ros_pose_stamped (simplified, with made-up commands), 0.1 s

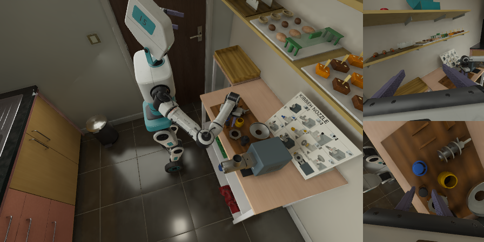R 447 -299 56, 0 0 -100, 82 -58 0, 54. L 279 268 523, 87 -47 -17, -48 -87 -6, 128. Base. Camera 81 -898 1075, 5 57 -82, 97 -22 -10
right_pose: {position: {x: 0.4471, y: -0.2991, z: 0.0555}, orientation: {x: -0.887, y: -0.461, z: 0.000, w: 0.000}}
right_gripper: {position: 0.0540}
left_pose: {position: {x: 0.2793, y: 0.2682, z: 0.5226}, orientation: {x: 0.735, y: -0.211, z: 0.630, w: 0.138}}
left_gripper: {position: 0.1280}
base: {forward: 0.0000, left: 0.0000, turn_left: 0.000}

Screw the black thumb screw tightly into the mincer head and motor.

right_gripper: {position: 0.0139}
base: {forward: -0.0001, left: 0.0000, turn_left: 0.000}
